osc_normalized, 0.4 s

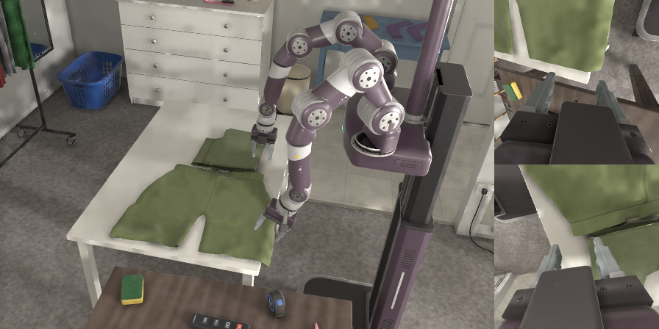R 443 -146 137, 4 0 -100, 100 -1 4, 56. L 342 273 131, 39 -6 -92, -92 8 -39, 70. Base. Camera 195 1456 1264, 15 -79 -59, -98 -21 3

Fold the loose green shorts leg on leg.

[0.004, -0.002, 0.010, -0.005, -0.027, -0.001, -0.13, -0.069, 0.028, -0.021, -0.031, -0.303, -0.070, -0.49, 0.000, 0.000, 0.000]
